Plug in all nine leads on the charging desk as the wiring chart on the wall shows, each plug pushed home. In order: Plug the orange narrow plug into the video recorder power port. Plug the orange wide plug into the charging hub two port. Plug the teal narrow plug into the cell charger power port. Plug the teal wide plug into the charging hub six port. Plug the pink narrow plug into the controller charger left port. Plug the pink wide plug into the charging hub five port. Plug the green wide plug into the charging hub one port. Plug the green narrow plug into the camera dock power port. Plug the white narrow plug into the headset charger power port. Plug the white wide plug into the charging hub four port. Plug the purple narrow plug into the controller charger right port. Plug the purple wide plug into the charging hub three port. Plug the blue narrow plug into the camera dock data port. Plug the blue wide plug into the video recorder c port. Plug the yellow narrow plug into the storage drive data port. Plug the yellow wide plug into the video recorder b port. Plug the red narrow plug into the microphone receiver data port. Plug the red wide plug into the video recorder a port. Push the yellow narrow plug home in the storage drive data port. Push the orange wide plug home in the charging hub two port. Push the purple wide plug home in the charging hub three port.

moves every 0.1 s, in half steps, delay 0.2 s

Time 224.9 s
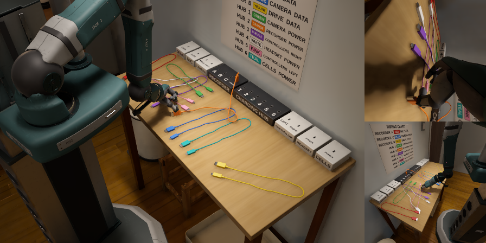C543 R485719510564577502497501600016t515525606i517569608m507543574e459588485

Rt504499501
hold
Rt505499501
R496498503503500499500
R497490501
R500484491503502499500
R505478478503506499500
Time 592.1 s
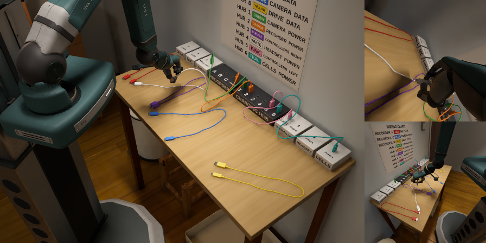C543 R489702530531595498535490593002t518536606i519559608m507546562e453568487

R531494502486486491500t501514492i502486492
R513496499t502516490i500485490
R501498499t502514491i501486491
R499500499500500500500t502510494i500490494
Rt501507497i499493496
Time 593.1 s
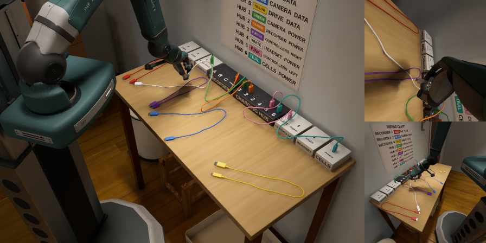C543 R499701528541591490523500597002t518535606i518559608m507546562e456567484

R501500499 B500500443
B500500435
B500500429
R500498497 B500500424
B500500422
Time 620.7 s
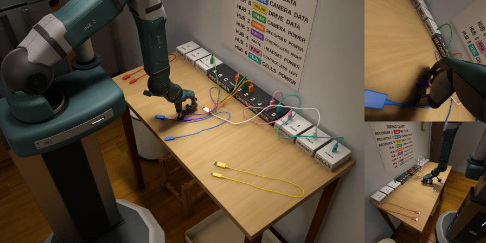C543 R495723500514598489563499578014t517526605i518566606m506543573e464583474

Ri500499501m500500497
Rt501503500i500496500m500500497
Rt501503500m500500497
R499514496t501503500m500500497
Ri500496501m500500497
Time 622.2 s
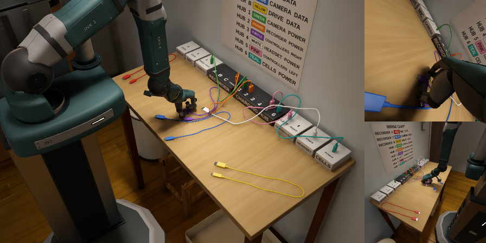C543 R495723501514598490563498578006t517533605i518562605m506545563e464584474

R497510493t501506498
R497504493i501492498
R497490493t501507498i502491498
R499470496500502502500t501507497
R500440498t500506497i501492497
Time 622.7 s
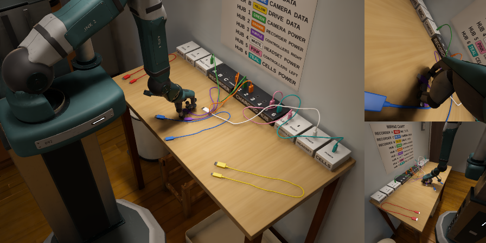C543 R495722500514598489563500578005t518533606i518561607m506545563e464582474

R494424499t500504498i500495498
R471432492500498502500i500496498
R447452487500496502500i501495497
R446474493500494500500t500505498i501494497
R462488507500494500500t500506497i501493496
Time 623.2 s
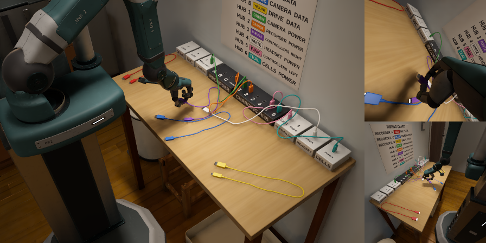C543 R489707499513599490562500578005t518533606i518561608m506545563e456567470

R500498539500494502500i501494497
R535500568500494502500t500503498i501496498
R520500586500490502500
R484502593502484500500t500504498i501495497
R460508588502482500500t500505498i501494497
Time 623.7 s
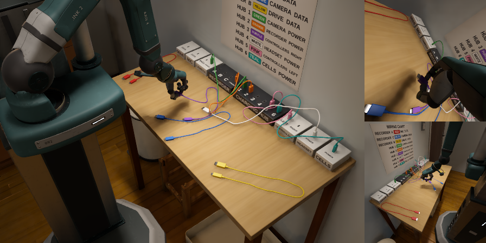C543 R489705511513599491557500582005t518533606i518561608m506545563e452567474

R466510558502486500500i501493497
R483506525t500507497i501492496
Rt500506498i501493497
Rt500503498i501496498
hold
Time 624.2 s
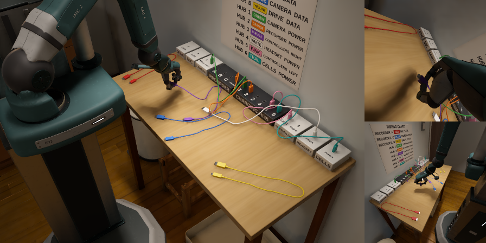C543 R483707523513599493549500587005t518533606i518560607m506545563e448570480

hold
Rt499503499
B498500500
B489500500
B474500500
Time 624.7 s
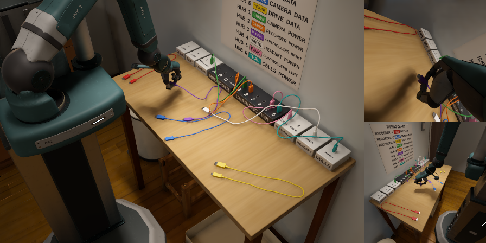C543 R482707523513599493549499587005t518533606i518561607m506545563e448570480

B460500501
B454500501
B458500500
B470500500
B486500500
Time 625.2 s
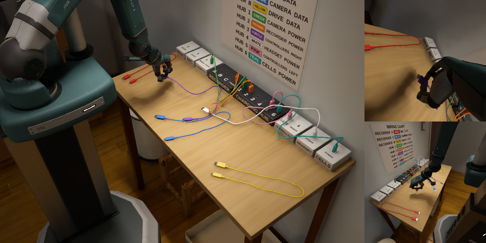C543 R472707540513599493549500587005t517533606i518560607m506545563e438570497

hold
hold
hold
hold
hold
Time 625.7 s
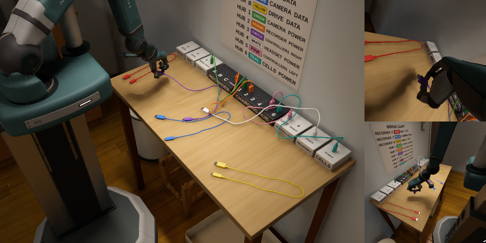C543 R470707542513599493549499587005t517533606i518560607m506545563e436570499

hold
hold
hold
R504512480505514505500
R510522461508526512500
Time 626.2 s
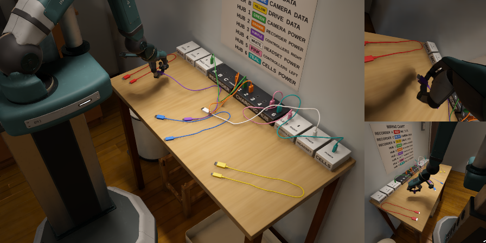C543 R470707543513599493549499587005t517533606i518560607m506545563e436570499

R512528451509532514500
R512530451510532512500
R513534456510532512500
R513538458510530512500
R508540471507518507500
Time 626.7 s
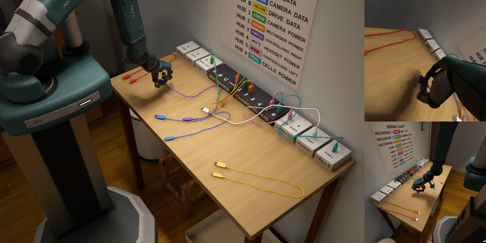C543 R472714532501600500571500571005t517533606i518561607m506545563e443575497

R503538486502508502500
R501530496500502500500
R502518498
R500508498
hold
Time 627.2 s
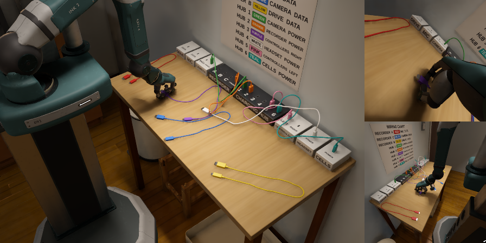C543 R473723528498600503577500564005t517533606i518561607m506545563e447582498

Ri501495497
R500502500t501505498i501494497
Rt501504498i501495498
R500500500t500501499i500498499
R500498500t500499500i500501500
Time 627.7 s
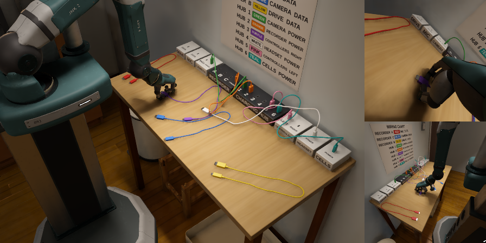C543 R473723528498600503577500564005t518532606i519561607m506545563e447583498

Rt499496501i499503500
R500496500t499494502i499505500
R498486500t499493501i499508500m500499505
R496476497i500506500m500498507
R487462491t500498499m500498507
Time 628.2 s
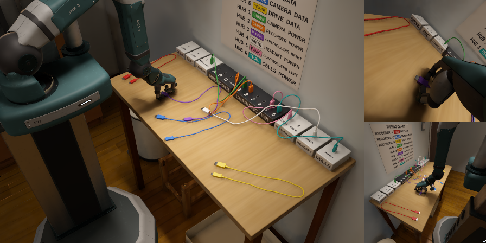C543 R473722528498600503577500564014t517527608i517566607m506545564e447581498

R481454484m500500506
R486468487i499500500m500500505
R495490495
hold
hold
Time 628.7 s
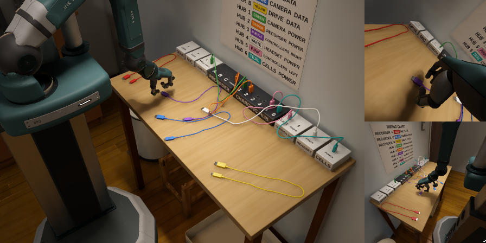C543 R471714525498600503577500564017t517525607i517569607m506543574e444574495

R471496463t500501500
R450494433498502498500t500503499i500498500
R473492443t500502500
R515492476498502498500t500503499i500497499m500500499
R558494516496502497500t500499500i500500501m500501500
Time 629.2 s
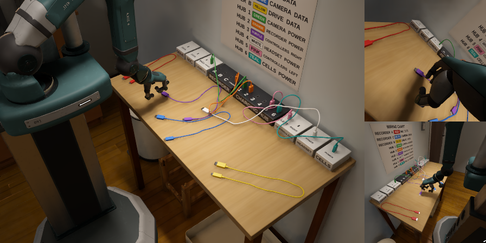C543 R465713516499600502577499563014t517526606i517568607m506543574e445572493

R585492533t500502499i500497499m500500499
R593486504495504497500t500498500i500501500m500500501
R593480464491506492500t500502499i500497499m499500500
R591488441491506492500t500499501i500501501m500500501
R590502437489506492500
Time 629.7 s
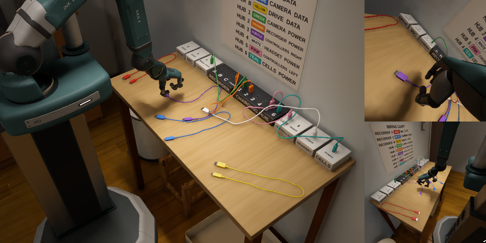C543 R485710516502600498579500561013t517527606i517567607m506543574e449571486

R588518438489504492500
R583526441489502492500
R570526449491502494500
R551520461493502496500
R527510479
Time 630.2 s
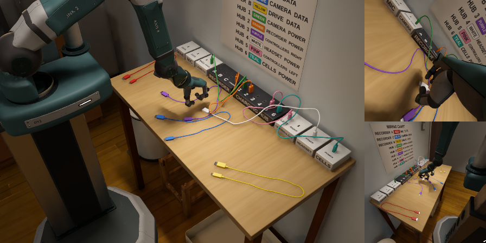C543 R507714501508599488581500558013t517527606i517567608m506543574e458577477

hold
R501498496500500498500
hold
hold
R511516506498496498500
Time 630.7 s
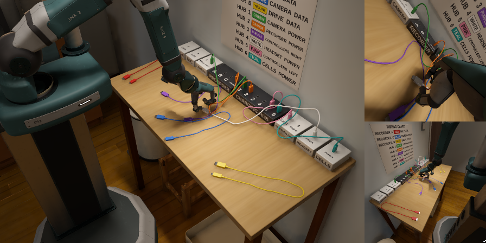C543 R511715498509599487582500558013t517527606i517567608m506543574e460579475

R520532512495492497500
R514534509496494497500
R505526503
R500518500500498498500
R500514500
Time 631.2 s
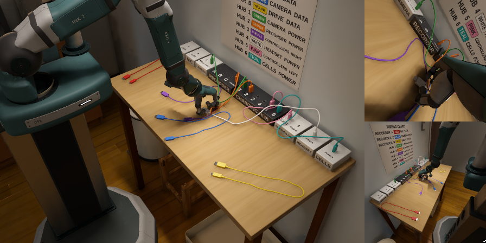C543 R514721500512598485579500561013t517527607i517567608m506543574e462585477

R500508502500500500500
hold
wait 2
Rt501505500i500496501
hold
hold
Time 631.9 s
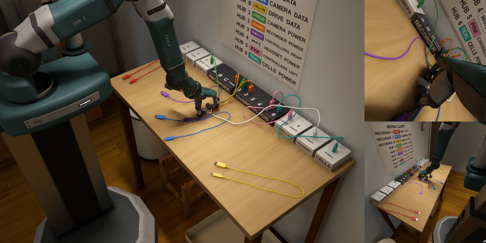C543 R514723500512598485579499561013t517527606i518566607m506543574e463586477

R498506498i500496501
Rt500502500i500496501
Rt500498500i500501501
Rt500500499i500498500m500500499
Rt501503499i501496499m500500497
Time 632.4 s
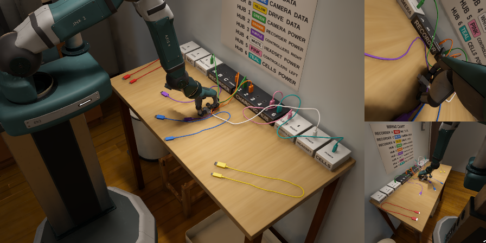C543 R514723500512598485579499561006t517532606i518561607m506543574e463586477

Rt501505498i501494498
Rm500500497
Rt500505498m500500497
Rm500500497
Rm500500497
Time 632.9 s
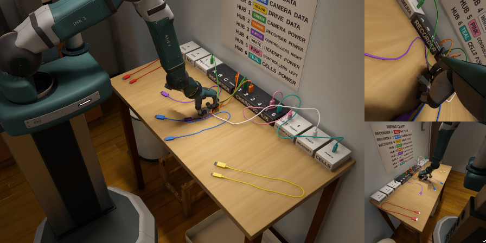C543 R514723500512598485579499561005t518532606i518561606m507543570e463587477

Rm500500497
hold
Rm500500497
R496506499503506505500
R492506498511518508500
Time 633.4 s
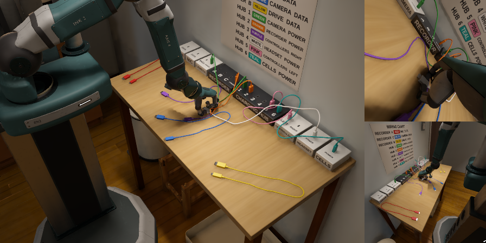C543 R514723500512598485579499561005t518533606i518561607m507543566e463587477

R488506500516526511500m500501498
R487506502520530514500
R487506502520530512500
R488504500520530510500
R485504501520530510500
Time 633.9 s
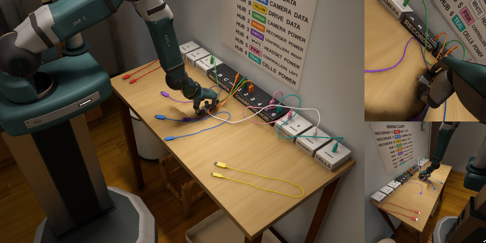C543 R512723501502600499591499542005t517533606i518561607m507544563e463586477

R485504501523530509500
R487504502523530507500
R487504502523530507500
R485506501524530505500
R485506503526530503500
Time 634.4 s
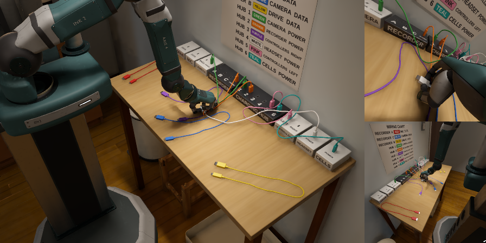C543 R509723503498598519599499516005t517533605i518561607m507544563e463587477

R483506503526528501500
R481506502526528501500
R483506503529526500500
R485506501529526498500
R488508500529524498500
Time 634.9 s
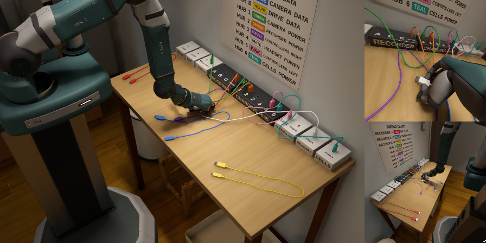C543 R506723505505591542600499491005t517533605i518562607m507545563e464589477

R490508498531524496500
R492508498532524494500
R493508496532522492500
R493508496533520490500
R495508495533518490500
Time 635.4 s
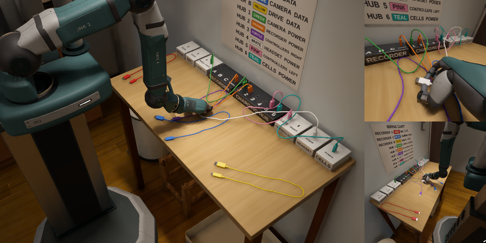C543 R505722506520575563596499471005t517534605i518561607m506545563e466597479

R495508495526514493500
R495508495515508497500
hold
hold
R500500500500500500500
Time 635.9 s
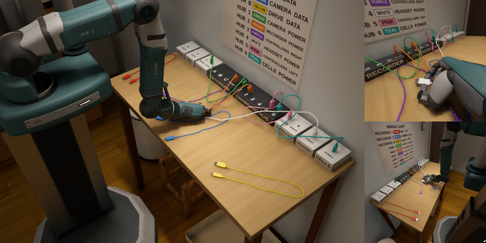C543 R506722507530562572593499463005t517533605i518561607m506545563e467604479

hold
hold
hold
hold
R500500500500500500500
hold
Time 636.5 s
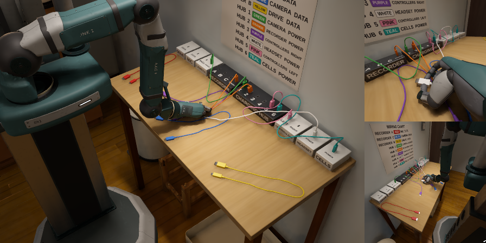C543 R506721507530562572593499463005t517533606i518561607m506545563e467603479

hold
hold
R500500500500500500500
hold
hold
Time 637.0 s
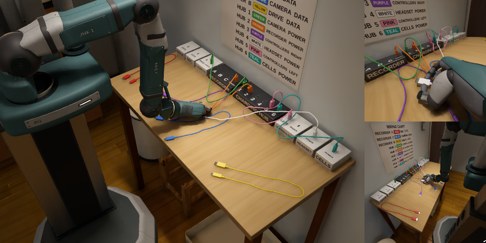C543 R506721507530563572593498463005t517533606i518561607m507545563e467603479

hold
Ri501494498
R497506495502502500500t501503499i501495499m500500502
R491512492504504503500t500501500i500499500m500499506
R491512492t500498501i499502500m500497508
Rm500499506
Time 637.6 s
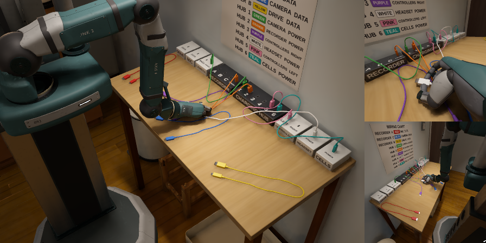C543 R506722507530562572593499463005t518533606i518561608m507544564e467604479

Rt500498500i499501499m500500506
Rm500501507
hold
Rt500505500i500495500m499503507
Rm499503505
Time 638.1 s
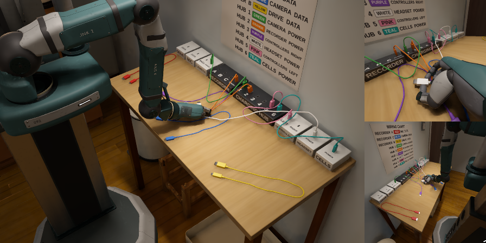C543 R505722506530562572593499462007t517531606i518564608m507541570e467604479

Rt500502500i500497499m500502504
Rt501501499i501497498m500502503
Rt501503498i501495497m500502500
Rt501505497i501493496m500501498
Rm500500497
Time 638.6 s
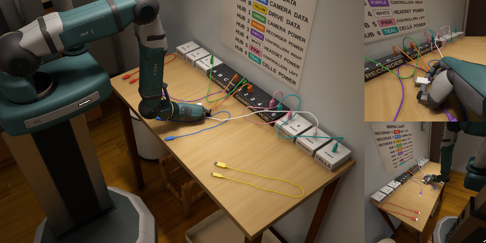C543 R505722506530562572593499462004t518533606i518563608m506542570e467604479

Ri501494498m500500497
Rm500500497
hold
Rm501500497
hold
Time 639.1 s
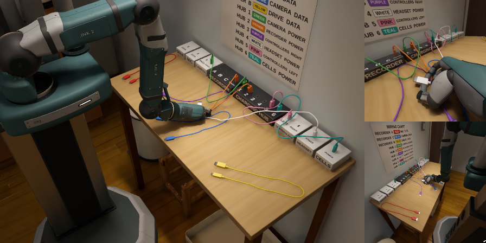C543 R506722506530562572593499462004t518533606i518561607m506543567e467604479

hold
Rt501507497i501494497m500500497
Rt501509496i501492496
R496500501t501510496m500500497
R496490501m500500497
R498474500
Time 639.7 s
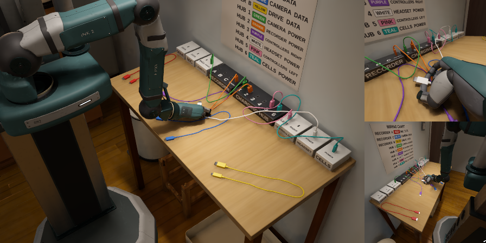C543 R505722506530562572593499462005t518533606i518560607m506545565e467604479

R501460496498500502500
R516444483493502503500t501508496i501493497
R533436468489504504500t500505498i500496499
R551446449489508506500t500504498
R564460433489512506500
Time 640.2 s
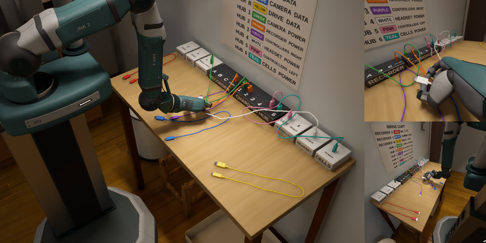C543 R509711503529566569592499461004t518533606i518561607m506545562e465590475

R574470425489514506500
R575476421489514506500t500506497i501495498
R573476421489512506500i501494498
R568476424489510506500t500507497i501493497
R545486450493508505500t501508496
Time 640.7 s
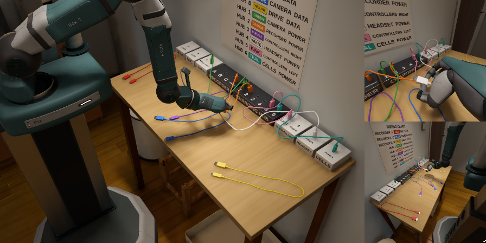C543 R527703484533574558587500451005t518533606i518561608m506545562e465580461

R517494479t501509496i502492496
Rt501508496
Rt500505498i501495498
Rt500504498i500497499
hold
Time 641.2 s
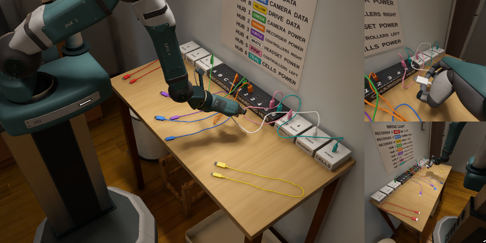C543 R533701477533577555585500448004t518533606i519560607m506545562e465578457

hold
R500502500
hold
hold
hold
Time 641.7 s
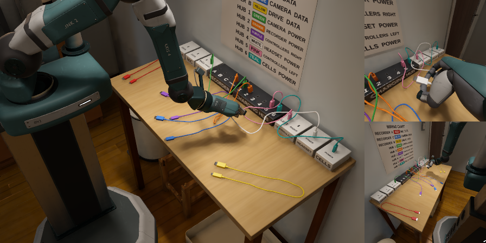C543 R533701477533577555585500448005t518533606i518561608m506545562e465578457

B496500500
B485500500
B469500500
B455500501
B448500501
B446500500
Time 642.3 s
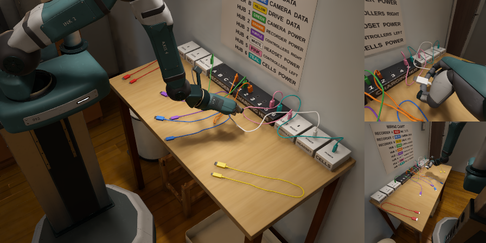C543 R528701485533577555585501448005t518533606i518561608m506545562e459578467

B451500500
B461500500
B475500501
R501500496500500500500 B489500500
hold
